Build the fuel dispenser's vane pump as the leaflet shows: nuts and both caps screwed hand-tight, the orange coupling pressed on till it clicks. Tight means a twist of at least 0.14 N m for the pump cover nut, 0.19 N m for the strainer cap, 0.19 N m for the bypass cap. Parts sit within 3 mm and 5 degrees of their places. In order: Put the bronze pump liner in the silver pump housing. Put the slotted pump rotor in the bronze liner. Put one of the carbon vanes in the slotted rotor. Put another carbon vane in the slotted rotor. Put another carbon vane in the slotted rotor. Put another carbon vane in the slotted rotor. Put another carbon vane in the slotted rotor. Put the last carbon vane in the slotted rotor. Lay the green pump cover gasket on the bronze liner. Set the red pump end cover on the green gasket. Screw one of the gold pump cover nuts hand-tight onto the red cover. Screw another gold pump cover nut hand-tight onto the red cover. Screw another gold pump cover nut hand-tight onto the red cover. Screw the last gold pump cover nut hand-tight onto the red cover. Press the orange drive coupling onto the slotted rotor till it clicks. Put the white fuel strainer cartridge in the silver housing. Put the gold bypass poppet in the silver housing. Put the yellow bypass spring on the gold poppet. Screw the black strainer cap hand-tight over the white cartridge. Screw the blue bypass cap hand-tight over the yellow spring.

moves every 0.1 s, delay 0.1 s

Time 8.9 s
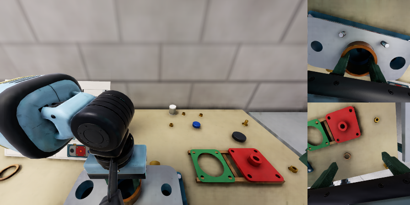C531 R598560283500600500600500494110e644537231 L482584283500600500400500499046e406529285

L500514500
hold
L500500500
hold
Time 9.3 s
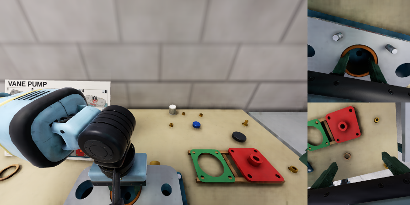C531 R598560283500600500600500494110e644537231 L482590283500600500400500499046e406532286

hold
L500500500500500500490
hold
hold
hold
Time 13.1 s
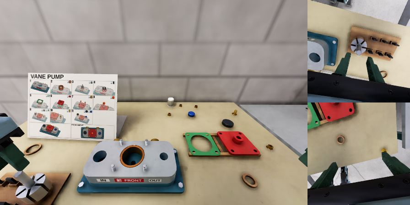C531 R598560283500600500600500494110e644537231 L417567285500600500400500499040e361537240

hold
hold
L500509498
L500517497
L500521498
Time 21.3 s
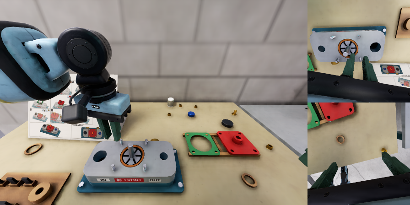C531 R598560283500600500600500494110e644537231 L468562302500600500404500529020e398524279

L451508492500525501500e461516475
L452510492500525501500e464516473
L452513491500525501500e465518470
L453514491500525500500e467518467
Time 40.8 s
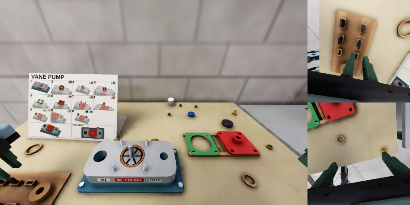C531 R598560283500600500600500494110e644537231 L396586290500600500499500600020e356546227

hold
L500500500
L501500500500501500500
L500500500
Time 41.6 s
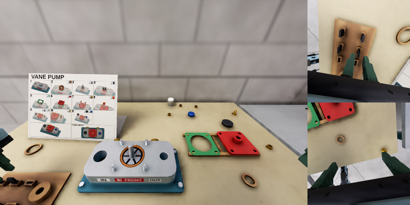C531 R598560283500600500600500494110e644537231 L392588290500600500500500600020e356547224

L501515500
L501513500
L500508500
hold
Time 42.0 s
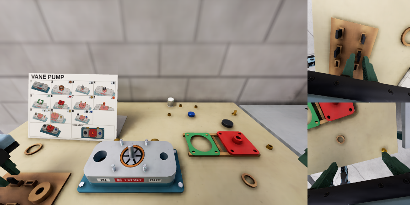C531 R598560283500600500600500494110e644537231 L392594290499600500500500600020e356547224

hold
L500499500500500500480
hold
L500500500
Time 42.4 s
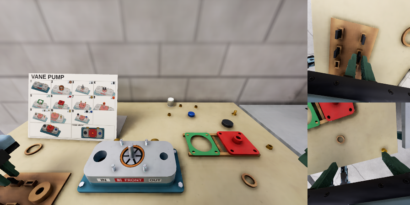C531 R598560283500600500600500494110e644537231 L392594290499600500500500600006e355548224

hold
hold
hold
L500493500
L500486500
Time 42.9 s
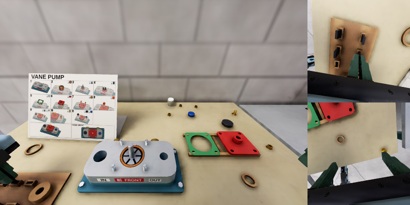C531 R598560283500600500600500494110e644537231 L392594290499600500500500600004e355548224

L501481500
L502478500500499500500
L513475503500495500500
L525474506500491500500
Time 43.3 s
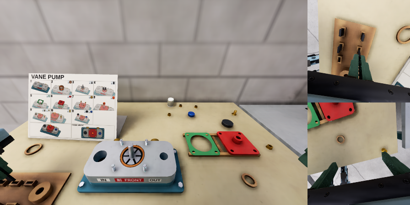C531 R598560283500600500600500494110e644537231 L392586289499600500500500600004e356546225

Re500501500 L536474508499488500500e509487531
L542475509499486500500
L545475509500486500500
L546477509500486499500
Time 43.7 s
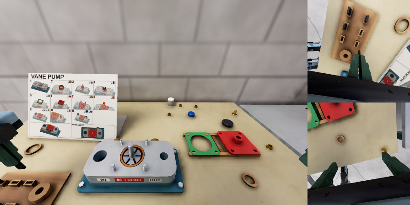C531 R598560283500600500600500494110e644537231 L407574293499600500483500598004e359541238

L546478510500485499500
L546479510500485500500e525478536
L547480510500486500500
L547480510500486499500
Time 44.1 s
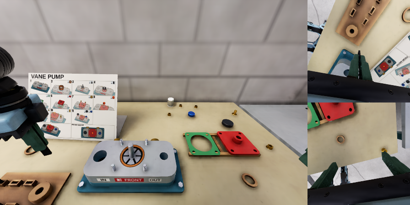C531 R598560283500600500600500494110e644537231 L427564297499600500461500592004e369533255

L547482510500485499500
L548483510501485500500
L548485510500486500500e537480525
L549488510500486499500e539480522
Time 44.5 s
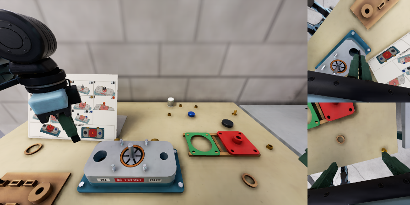C531 R598560283500600500600500494110e644537231 L448556302499600500442500581004e384525269

L550491510500485499500
L550495511501485500500
L549503511501486500500
L545514510500486500500e537496514
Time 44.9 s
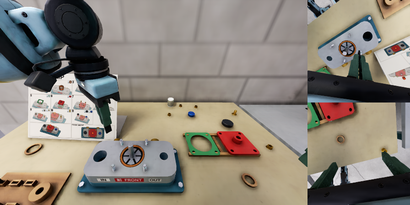C531 R598560283500600500600500494110e644537231 L470552307499600499425500566004e403517279

L531530507500487499500
L518540504501489499500
L507538502
L501529500
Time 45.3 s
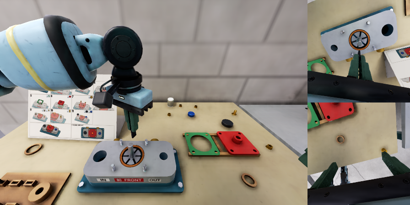C531 R598560283500600500600500494110e644537231 L484563311499600500413500550004e414520285

L499515500
L499505500
hold
L500500500
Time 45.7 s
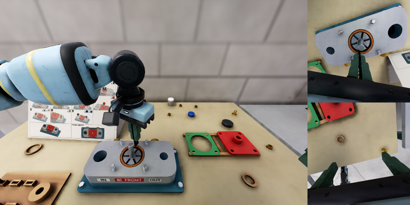C531 R598560283500600500600500494110e644537231 L485571311500600500413500549004e413524286

L500502499
L499510497500499500500
L497518496
L498518498
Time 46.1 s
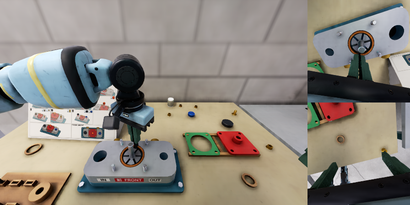C531 R598560283500600500600500494110e644537231 L484574310500600500413500549004e413525286

L499513499e498503500
L500507500
hold
hold
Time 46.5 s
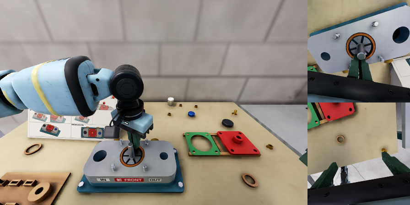C531 R598560283500600500600500494110e644537231 L484579310500600500413500549004e412526286

hold
L500506500
L500513499
L500515499
L500513499
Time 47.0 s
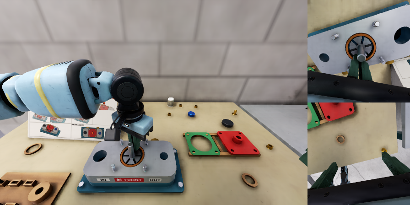C531 R598560283500600500600500494110e644537231 L484581309500600500413500549004e411528287

L499508499
L500503500500500500510
L500500500
hold
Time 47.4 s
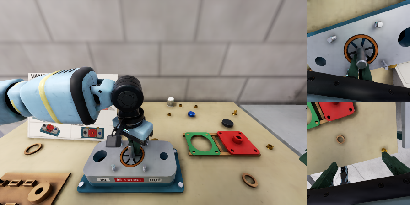C531 R598560283500600500600500494110e644537231 L484585309500600500413500549011e411530287

hold
hold
hold
L500489500
L500477500
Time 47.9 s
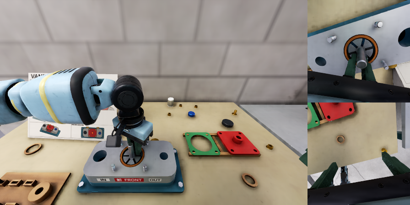C531 R598560283500600500600500494110e644537231 L484585309500600500413500549014e411530287

L500469500
L500465500500500500506e503480495
L497459499500504500500
L492456497500509500500
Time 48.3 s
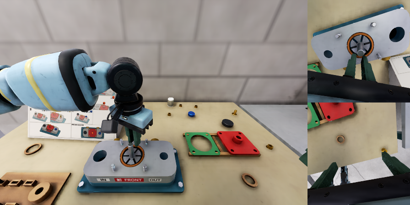C531 R598560283500600500600500494110e644537231 L484573309500600500413500549017e412524286

L480459493500512500500
L469465489500513501500
L460478486499513501500e467494482
L455490484499513500500
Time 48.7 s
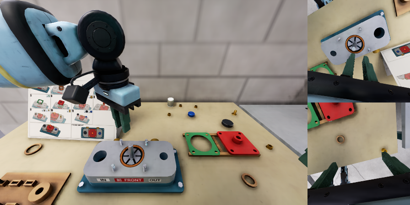C531 R598560283500600500600500494110e644537231 L476555306500600500422500562020e406518281

L452500483500514500500
L452506483500514500500
L452511484499513500500
L453514484499513500500e461517470
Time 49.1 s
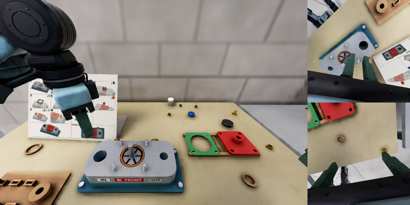C531 R598560283500600500600500494110e644537231 L455554299500600500437500577020e388521271

L454517484500513501500
L455518484500513501500
L456520484500513501500
L456521485500513500500
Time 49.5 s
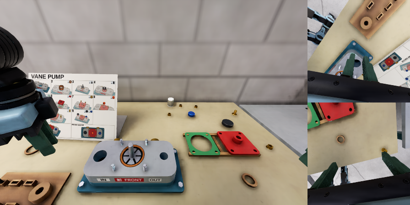C531 R598560283500600500600500494110e644537231 L435561291500600500453500589020e371530257

L456522485500513500500
L457523485499513500500
L458524485500513501500
L458525485500513501500
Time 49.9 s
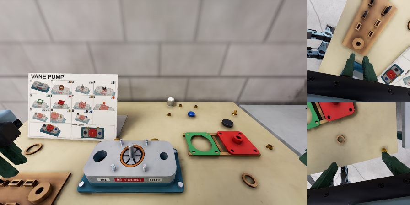C531 R598560283500600500600500494110e644537231 L416571284501600500472500596020e360540238

L458526485500514500500
L461526487500513500500
L470523489500510501500
L480518492500508501500
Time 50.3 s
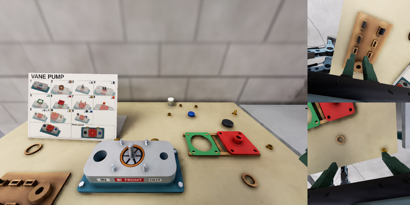C531 R598560283500600500600500494110e644537231 L398582277501600500492500600020e355546217

L490509497
L496503499
hold
hold
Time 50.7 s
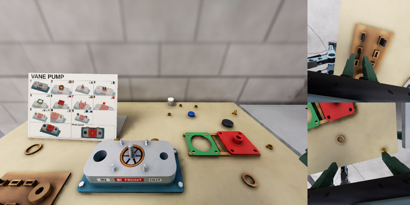C531 R598560283500600500600500494110e644537231 L392587275500600500499500600020e354548211

L500507501
L499514502
L499515501
L500512500
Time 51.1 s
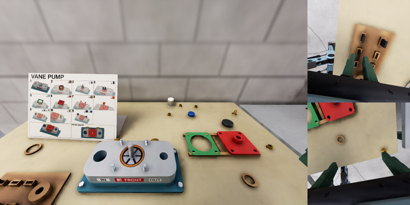C531 R598560283500600500600500494110e644537231 L392590275500600500499500600020e354548211

L500508500
L500503500
hold
L500499500500500500480
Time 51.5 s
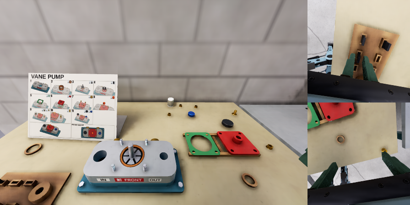C531 R598560283500600500600500494110e644537231 L392594275500600500499500600020e354548210

hold
L500500500
hold
hold
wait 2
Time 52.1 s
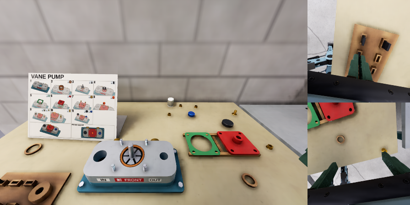C531 R598560283500600500600500494110e644537231 L392593275500600500499500600004e354548210

hold
L500493500
L500486500
L500481500
L502478501500499500500
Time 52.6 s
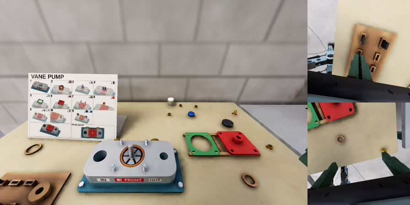C531 R598560283500600500600500494110e644537231 L392590275500600500499500600004e354548210

L512475503500494500500
L523473506500490500500
L535476509500487500500
Re500500499 L544481511500484500500e508487544
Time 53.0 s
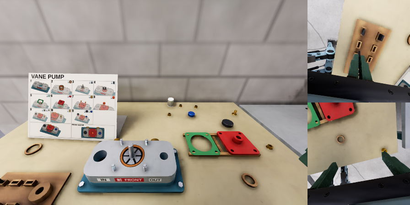C531 R598560283500600500600500494110e644537231 L397580277500600500491500600004e355546217

L548485512500483500500e512483548
L549487512500484499500e516483548
L549489512500484499500e520484548
L550490512500483499500e524482547
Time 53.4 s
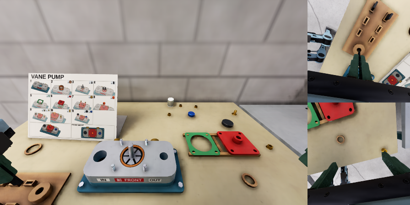C531 R598560283500600500600500494110e644537231 L417572282499600500467500594004e360540238

L550491512500483499500
L550492513500484499500
L550494513500484500500
L550495512500483500500
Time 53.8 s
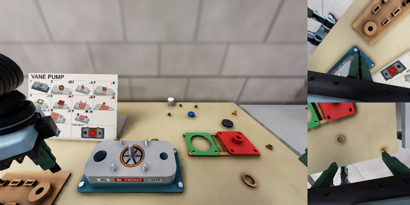C531 R598560283500600500600500494110e644537231 L439568288499600500444500583004e372532259

L550496512500483499500e540483533
L550498513500484499500e540484529
L550501512500484499500e542488527
L547504512501484499500e540492523
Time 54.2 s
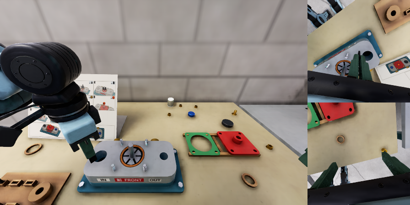C531 R598560283500600500600500494110e644537231 L461567294499600499425500567004e389526274

L536509509501487500500e532497517
L524512506500491500500e520501511
L511508503500495499500
L503503501
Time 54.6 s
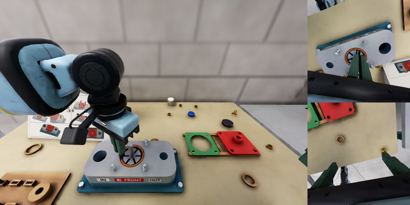C531 R598560283500600500600500494110e644537231 L477570298499600500414499551004e404524282

hold
hold
L500510503
L501519505501499500500
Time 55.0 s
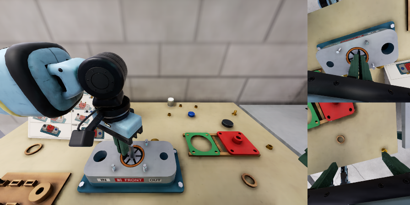C531 R598560283500600500600500494110e644537231 L478571299500600500413500549004e404524283

L501520504
L500514501
L500507499
hold
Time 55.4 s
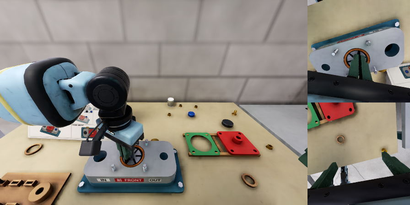C531 R598560283500600500600500494110e644537231 L478578300500600500413500549004e404528284

hold
L500500500
L500497499
L500499499
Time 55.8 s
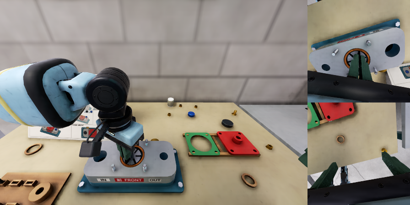C531 R598560283500600500600500494110e644537231 L479578300500600501413500548004e404528284

L501504500
hold
L500503500
hold
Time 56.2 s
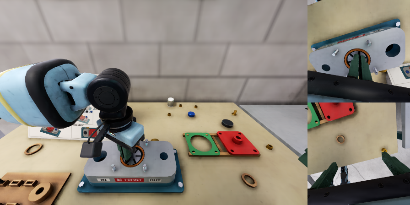C531 R598560283500600500600500494110e644537231 L479579300500600501413499549004e404528284

hold
L500507500
L500513500
L500515500
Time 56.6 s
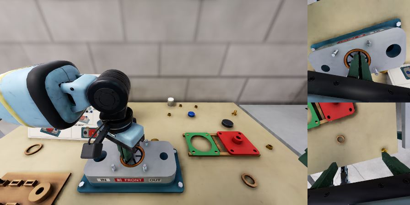C531 R598560283500600500600500494110e644537231 L479580300500600501413500549004e404529284

L500513500
L500508500
L500503500500500500510
L500500500
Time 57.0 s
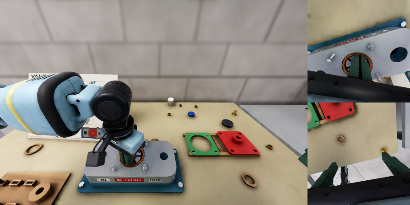C531 R598560283500600500600500494110e644537231 L479585300500600501413500549004e404532285

hold
hold
hold
hold
L500494500
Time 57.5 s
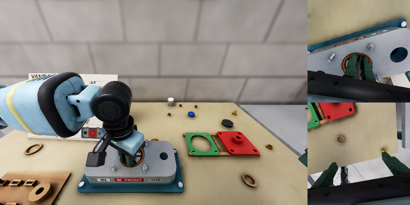C531 R598560283500600500600500494110e644537231 L479585300500600500413500549014e404532285

L499487500500501500506e499489497
L491480499500504500500e494489494
L481476498500509500500e485492490
L467479497499512500500e473495484
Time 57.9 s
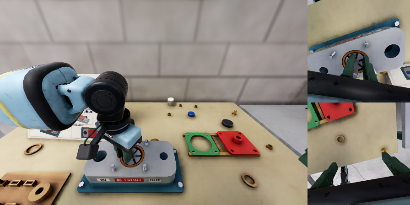C531 R598560283500600500600500494110e644537231 L476579299500600501415500553020e403529283

L455485497500514500500
L450492496500515500500
L449498495500515501500
L449501496500515501500
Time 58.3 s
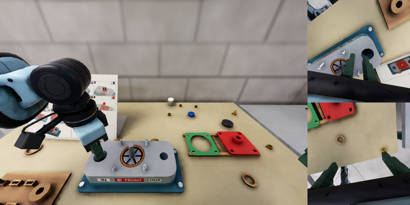C531 R598560283500600500600500494110e644537231 L457573298501600501428500570020e388529274

L449503496500515501500e464511466
L449504495499515501500e467510464
L449505495499515500500e470511462
L449506496500515500500
